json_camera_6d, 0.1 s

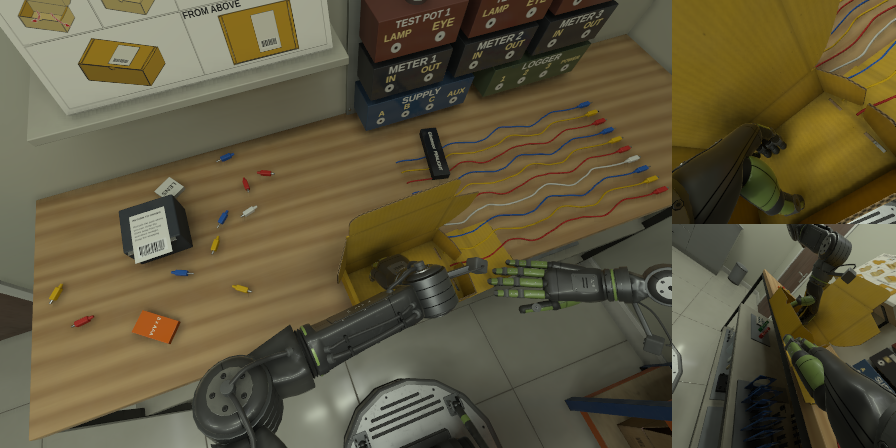R 415 155 735, -25 30 92, -96 -20 -20, 30, tips 55 104 75, 27 143 97, 4 153 102, -18 145 97, -39 121 88. L 134 140 719, 10 62 78, 36 71 -61, 69, tips 14 -4 125, 21 -89 125, 4 -89 125, -12 -90 121, -27 -91 109. Base. Camera 1539, -1 -43 -90
{"right": {"position": [0.415, 0.155, 0.735], "rotation": [-0.126, 0.932, -0.341, -0.959, -0.202, -0.198], "gripper": 0.030, "thumb": [0.055, 0.104, 0.075], "index": [0.027, 0.143, 0.097], "middle": [0.004, 0.153, 0.102], "ring": [-0.018, 0.145, 0.097], "little": [-0.039, 0.121, 0.088]}, "left": {"position": [0.134, 0.140, 0.719], "rotation": [0.928, -0.341, 0.152, 0.360, 0.706, -0.610], "gripper": 0.069, "thumb": [0.014, -0.004, 0.125], "index": [0.021, -0.089, 0.125], "middle": [0.004, -0.089, 0.125], "ring": [-0.012, -0.090, 0.121], "little": [-0.027, -0.091, 0.109]}, "base": [0.000, 0.000, 0.000]}

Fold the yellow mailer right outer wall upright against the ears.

{"right": {"position": [0.439, 0.193, 0.725], "rotation": [-0.263, 0.878, -0.400, -0.936, -0.332, -0.114], "gripper": 0.030, "thumb": [0.055, 0.104, 0.075], "index": [0.027, 0.143, 0.097], "middle": [0.004, 0.154, 0.102], "ring": [-0.018, 0.145, 0.097], "little": [-0.040, 0.123, 0.085]}, "left": {"position": [0.134, 0.143, 0.720], "rotation": [0.927, -0.345, 0.145, 0.336, 0.599, -0.727], "gripper": 0.071, "thumb": [0.014, -0.004, 0.125], "index": [0.020, -0.089, 0.125], "middle": [0.004, -0.091, 0.127], "ring": [-0.012, -0.090, 0.121], "little": [-0.028, -0.092, 0.109]}, "base": [0.000, 0.000, 0.000]}
